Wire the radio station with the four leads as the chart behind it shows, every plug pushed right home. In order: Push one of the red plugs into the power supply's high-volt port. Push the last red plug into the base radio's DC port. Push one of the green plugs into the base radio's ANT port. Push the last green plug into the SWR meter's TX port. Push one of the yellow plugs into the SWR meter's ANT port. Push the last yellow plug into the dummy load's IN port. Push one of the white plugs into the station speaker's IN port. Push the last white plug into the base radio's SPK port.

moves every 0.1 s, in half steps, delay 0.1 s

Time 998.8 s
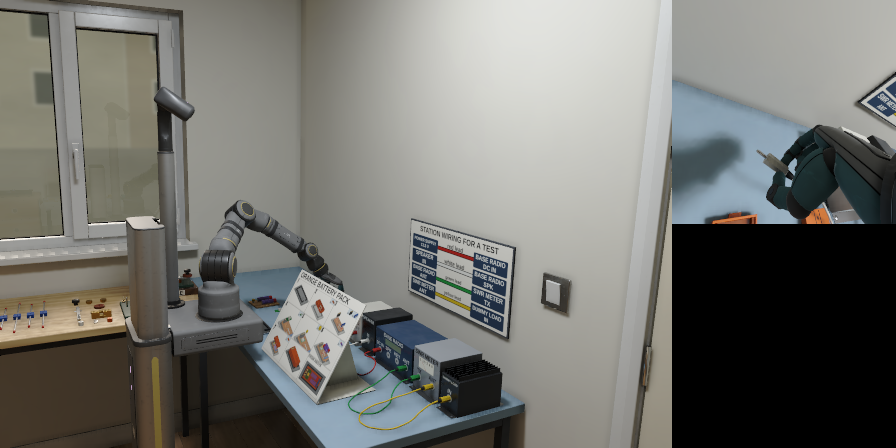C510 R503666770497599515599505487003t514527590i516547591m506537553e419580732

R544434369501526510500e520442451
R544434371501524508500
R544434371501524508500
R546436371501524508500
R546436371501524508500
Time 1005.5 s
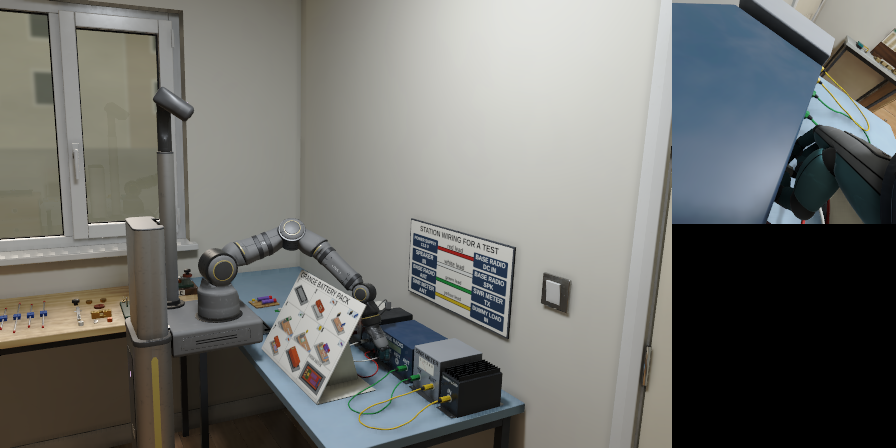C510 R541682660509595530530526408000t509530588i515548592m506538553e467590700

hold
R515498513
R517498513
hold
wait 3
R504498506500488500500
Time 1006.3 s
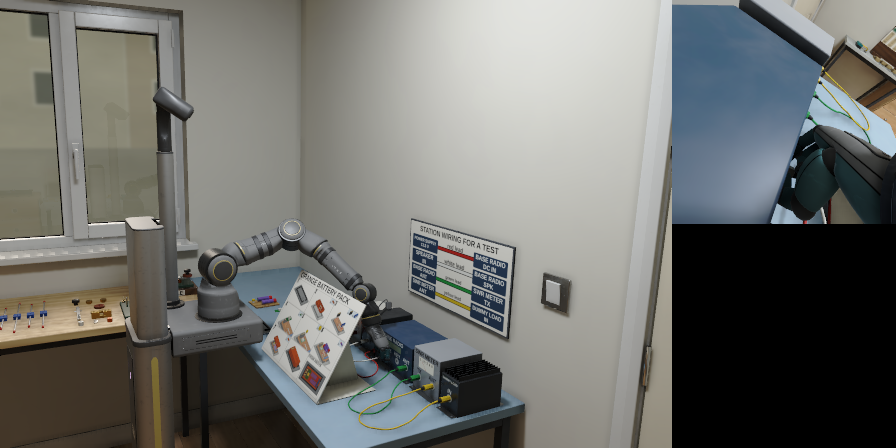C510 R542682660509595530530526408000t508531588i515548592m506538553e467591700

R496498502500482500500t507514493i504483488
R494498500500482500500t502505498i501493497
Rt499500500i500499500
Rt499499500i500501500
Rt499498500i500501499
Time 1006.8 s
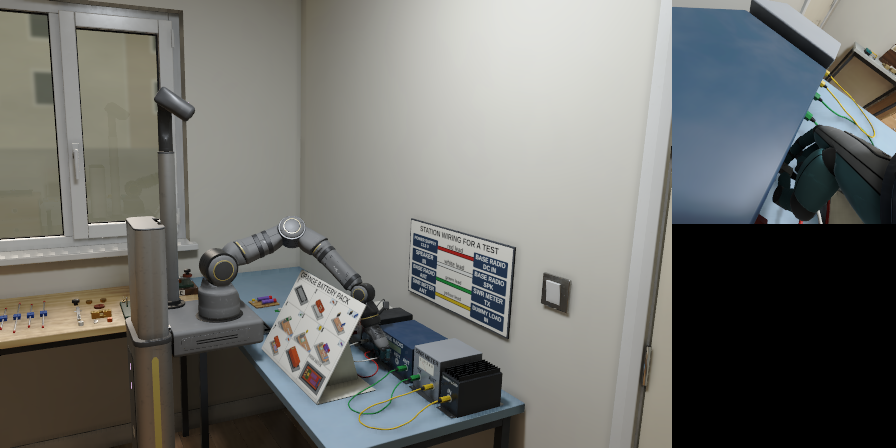C510 R541682660507595531537526411002t509529588i515549594m506538553e467588698

Ri500501498
Rt500494500i500506498m500500501
Rt503491502i500507498m500499505
Rt504494502i499506499m500500505
Rt505499501i500502500m500500505
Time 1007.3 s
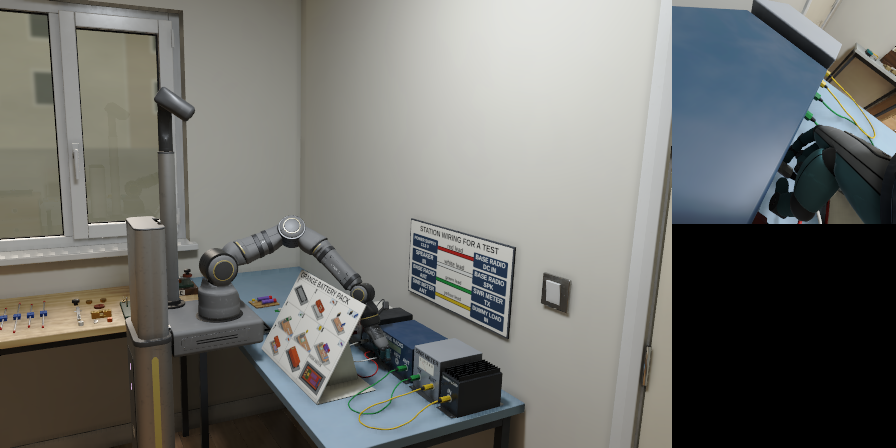C510 R541682660506595531538526411012t510522589i515556591m506537556e467588698

Rm500500505
Rt502502500
Ri500499500m500500503
hold
hold
R490498495500496500500
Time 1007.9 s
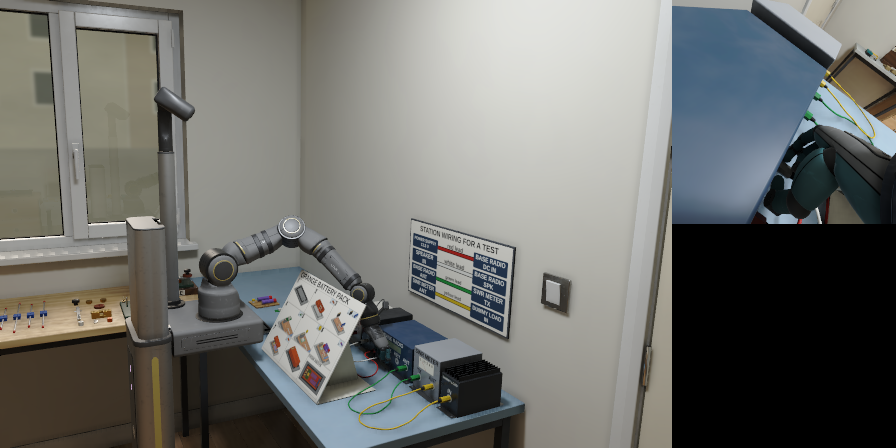C510 R541682660506595531538526411011t514523590i515556591m506537562e467588698

R483498491500494500500
R475498486498490500500
R475498486498490500500t501502500i500498500
Rt501504500i500495500
hold
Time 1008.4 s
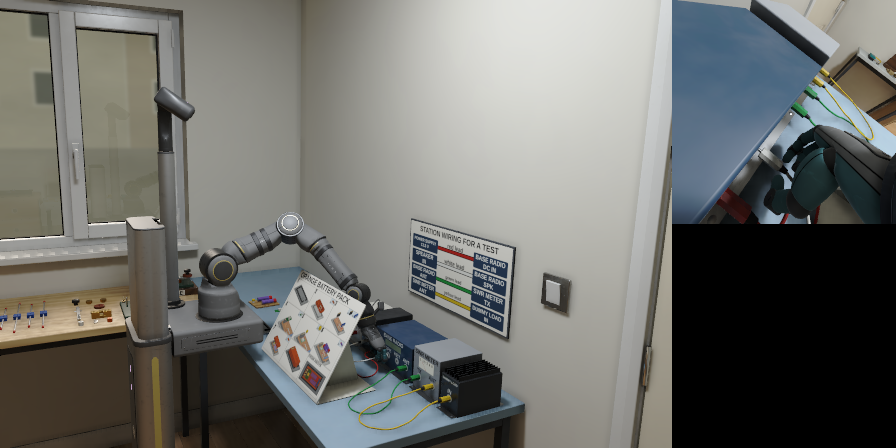C510 R537681658505595530542526413010t514523590i515555591m506537562e466585697

Rt500503500i500495500
Rt500502500i501495500
Rt500502500i501495500
Rt500502500i501495500
Rt500502500i500495500
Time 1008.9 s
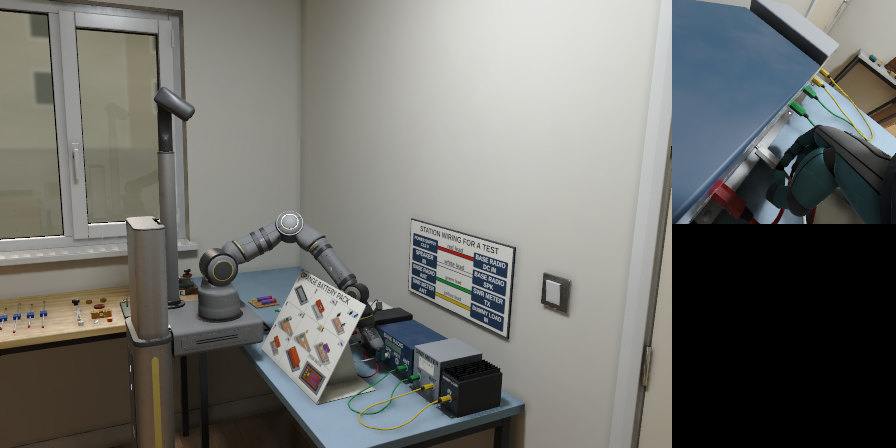C510 R536681658505595530543526413002t515528590i516548592m506537562e465584696

Rt500503500i500495500
Rt500504500i499500500
Rt501508496i502492495m500500499
Rt502516490i503485488m500500497
Rt504521485i505479483
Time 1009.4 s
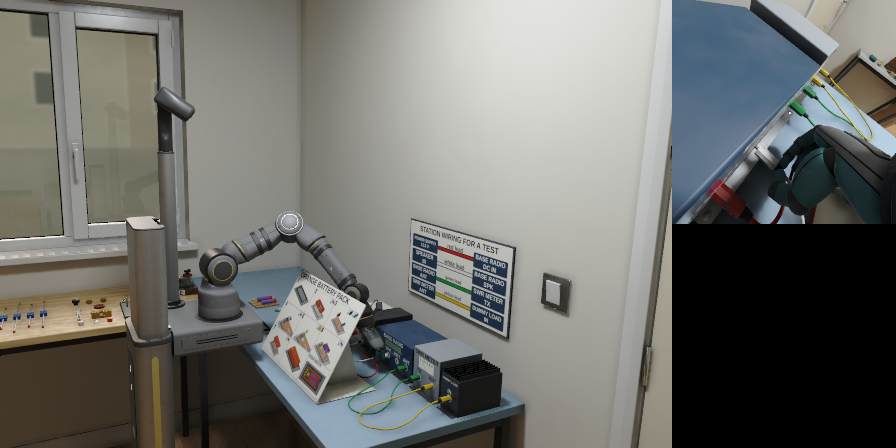C510 R536681658505595530543526413000t515531590i517545592m506537562e465584696

Rm500500497
Rt503520486m500500497
R502498500
R506498502t504521486m500500497
R512498505i505480484
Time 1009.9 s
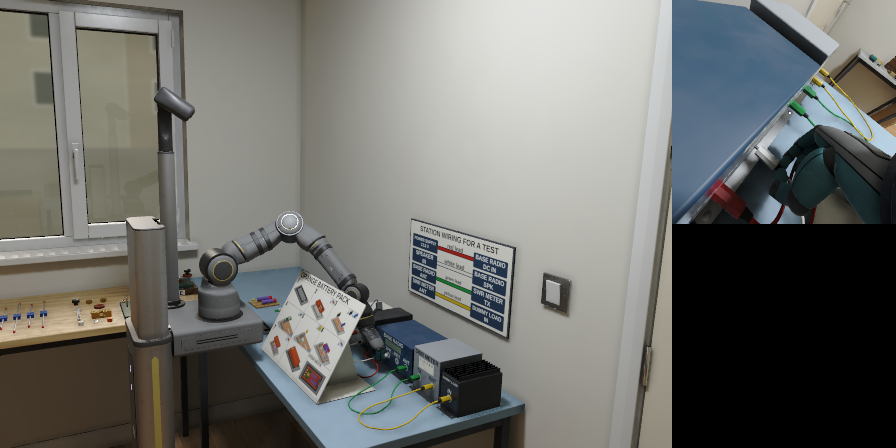C510 R536681658505595530543526413000t514531590i516544591m506537557e465584696

R515498507
R519498510t504521485i505480483m500500498
hold
R517498511
Ri505479483m500501498
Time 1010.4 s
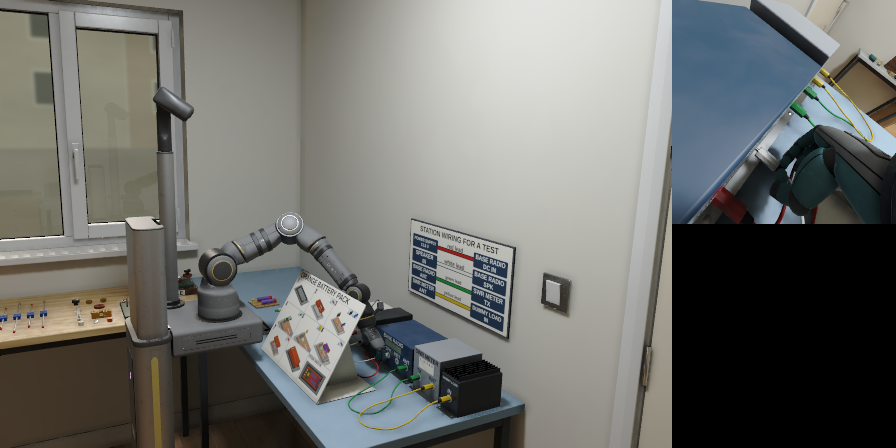C510 R537681658504595530542526413000t513532590i516544592m506537554e466585696

hold
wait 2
R502498506
R494498502t506521485i505479482
R492498501t505515490i504486488m500499502
Rt503502497i501500496m500499505
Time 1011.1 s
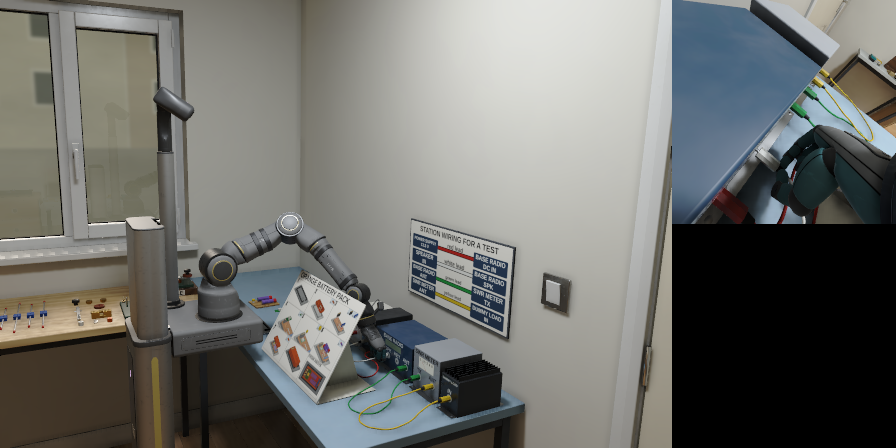C510 R537681658505595530542526413000t512532590i516544592m506538552e466584696

Rt502492500i499511499m500498507
Rt501490501i498513500m500499505
Rt500489502i498512501m499500505
Rt500495501i499505501m499500504
Rt500499500
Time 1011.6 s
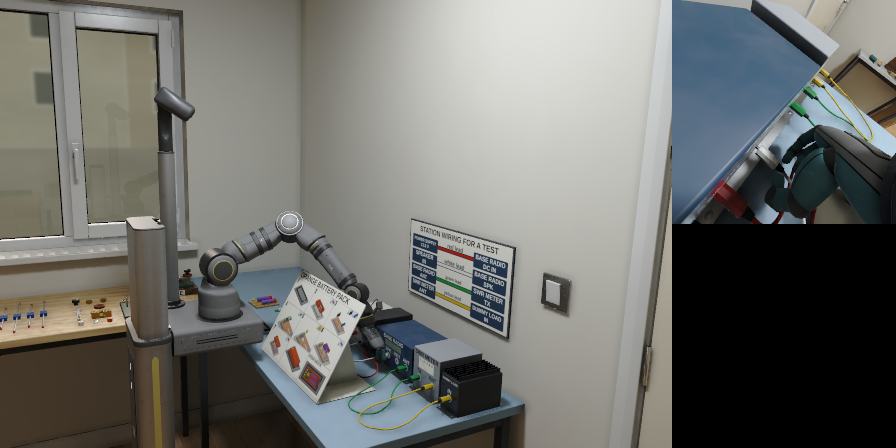C510 R536681658505595530543526413010t514523591i514556591m506536559e465583696

Ri500499500
hold
Ri500499500
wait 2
Rt501504500i501495500
R502500498
Ri501495500
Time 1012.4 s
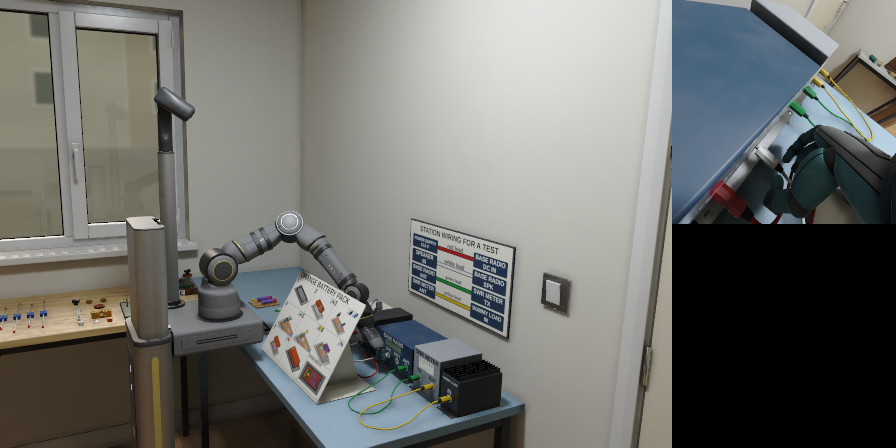C510 R536681658505595530543526413009t514524591i515555592m505536562e465583696

Rt500503500i500495500
Ri500495500
R500500500i501495500
Rt500502500i501494500
Rt500503500i501494500
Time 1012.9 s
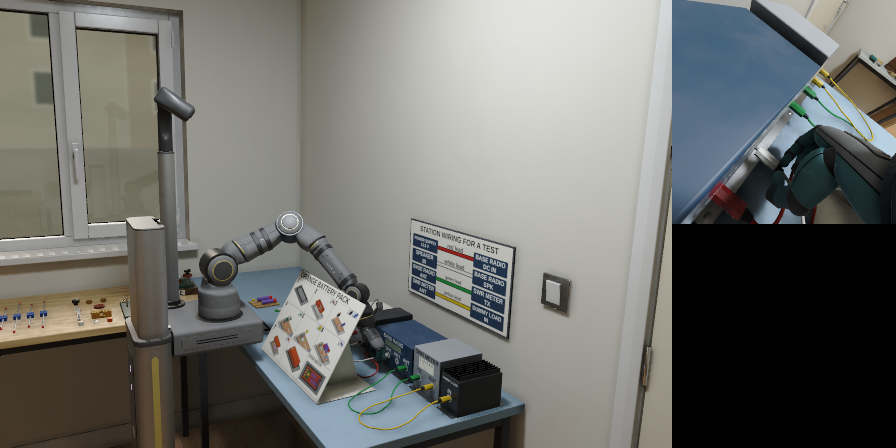C510 R537681658505595530543526413002t515528591i516548592m505536562e465584696

Rt500504500i500495499
Rt500500499i500499499
Rt501509495i502491494m500501499
Rt502517489i504484487m500500497
Rt503522485i505480483
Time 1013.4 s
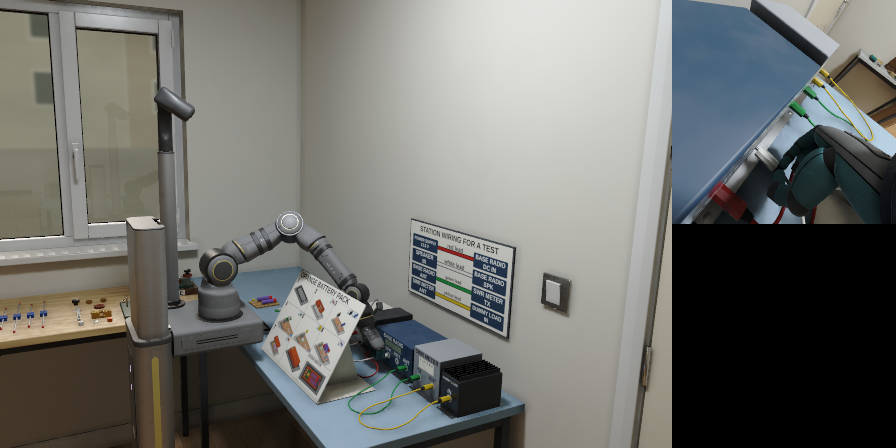C510 R537681658505595530543526413000t515530590i516544592m505536562e466584696

Rt503521486m500500497
Rt503521486m500500497
R504500502t503521486
R508500505i505480483m500500497
R512498505t503521485
R515498507
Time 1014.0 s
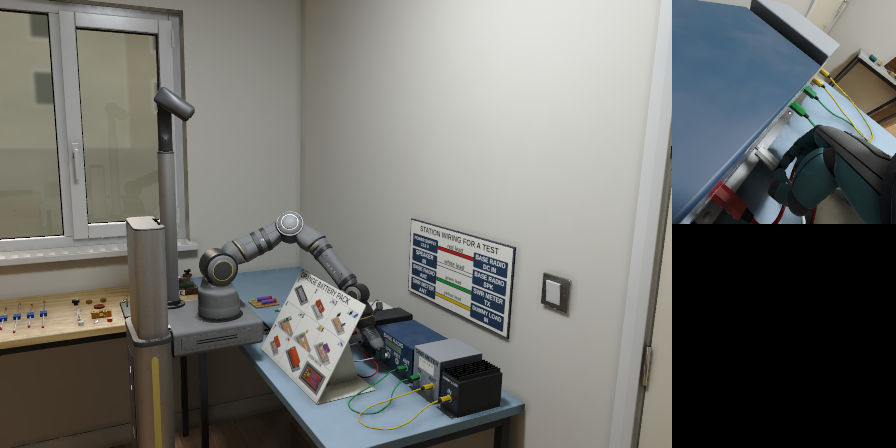C510 R537681658505595530543526413000t515531590i516544592m505536557e466584696

R519498510t503522485m500500498
R521498512
hold
R517498511i505479482m500501498
hold
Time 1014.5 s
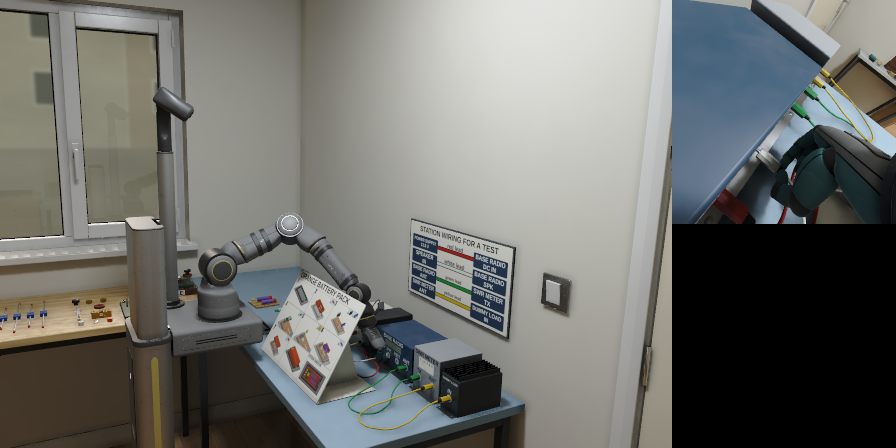C510 R538681658504595530542526413000t512531590i516544592m505536554e466585697

hold
hold
hold
R515496513
hold
R513494513
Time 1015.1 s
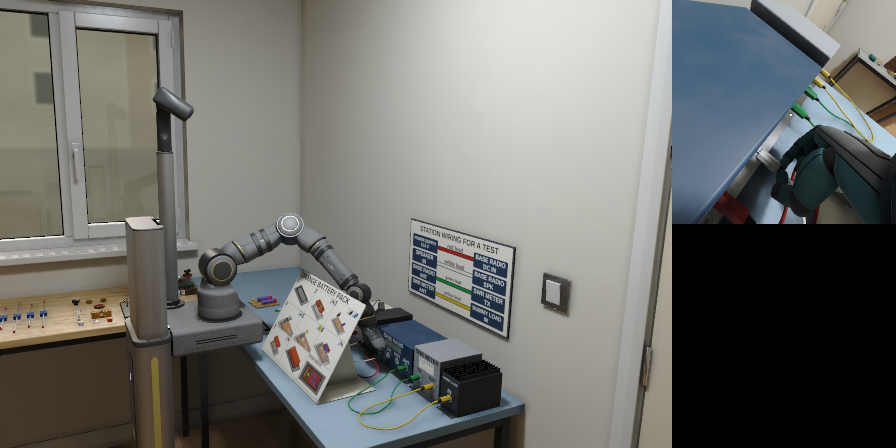C510 R538681658504595530542526413000t512531590i516544592m505537553e466585697

hold
hold
R509498509
R509498509500498500500
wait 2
R502498504
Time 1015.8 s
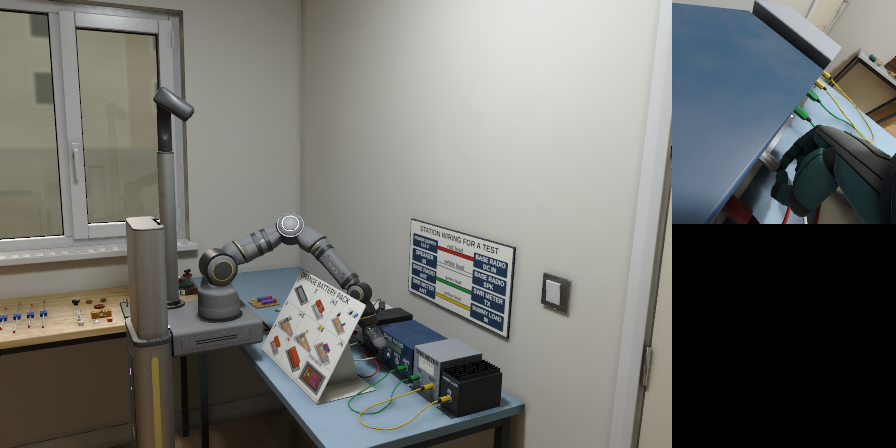C510 R538681659504595530542526413000t512531590i516544592m505537553e466585697

R494498502
Rt505515490i504485488m500500502
R494500502t503503497i501500496m500499506
Rt501492500i499511499
Rt501490500i499513499m500500507
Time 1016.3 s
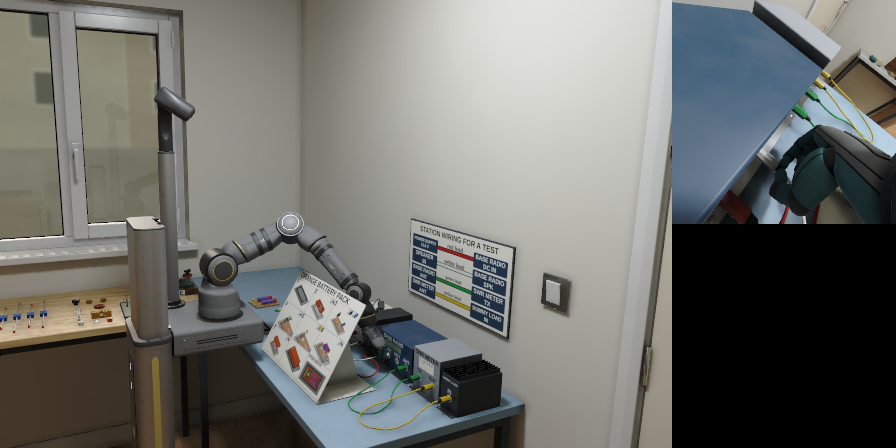C510 R538681659504595530543526413000t514531590i516546591m505537556e466584697

Rt500489501i498512500m500500505
Rt500495501i499505501
Rt500499500
hold
Rt500501500i500499500
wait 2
R495468488
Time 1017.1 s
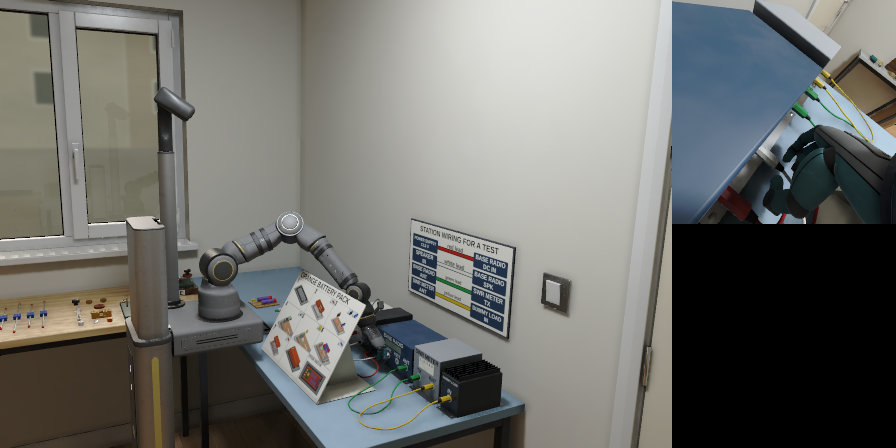C510 R537681659504595530543526413012t515522590i514557592m505536562e466584697

R488434479t500497500i500503500e480462498
R482398476t499491501i499508500
R477376482t497488501i499511500
R477364490t497491500
R476358496t498495499
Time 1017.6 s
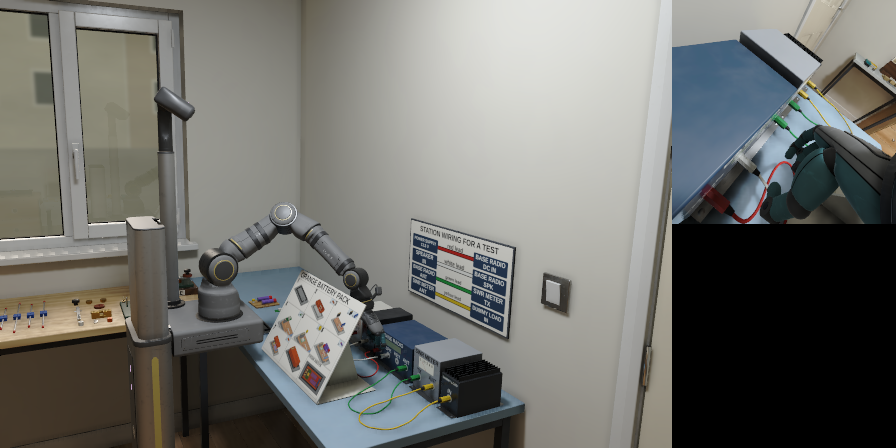C510 R535665656505595530543525413025t513513592i513565592m505536562e461576697

R478364498t500498499
R480380498t501499500
R486416499t501500500
hold
hold
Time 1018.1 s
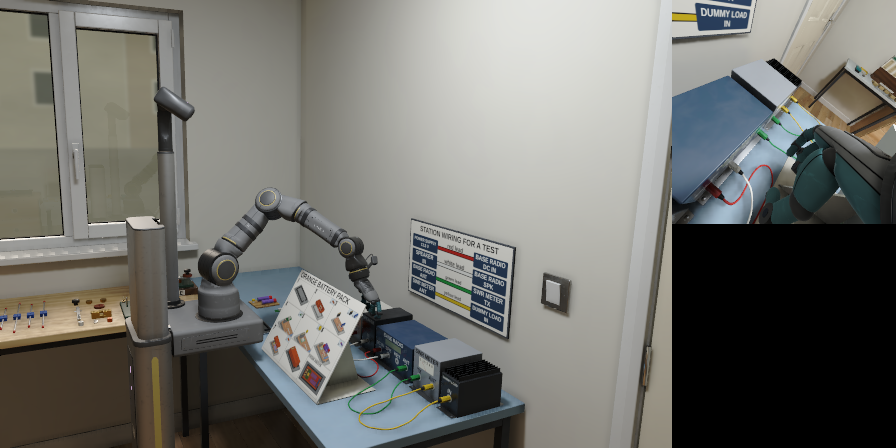C510 R531642655505595530543525413029t513510591i513568592m505536562e450565697

hold
hold
hold
hold
hold
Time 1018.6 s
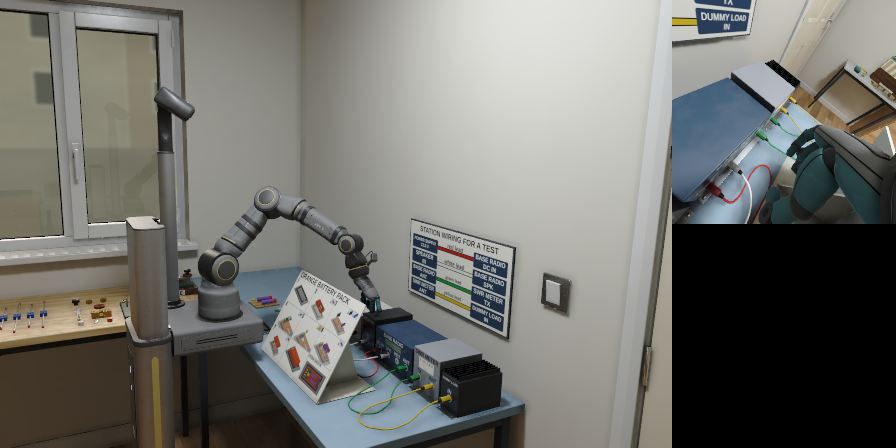C510 R531641655504595530543526413029t513511591i513568592m505536562e449564697

hold
hold
hold
hold
hold
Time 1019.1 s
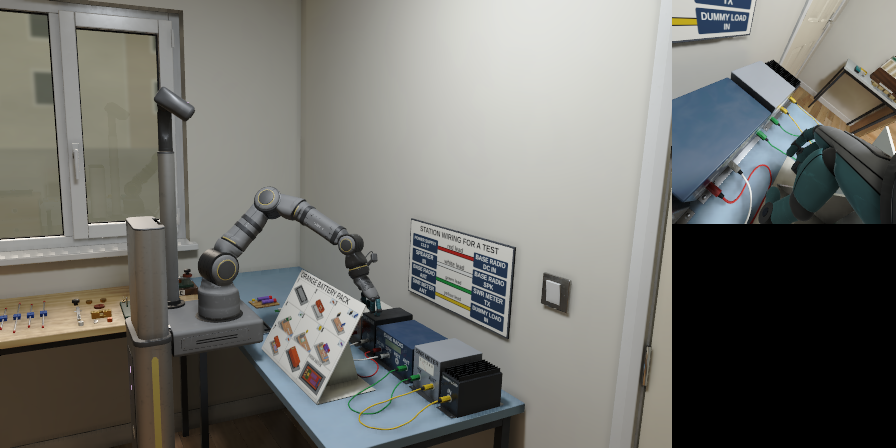C510 R531641655504595530543526413029t513511591i513568592m505536562e449564697

done
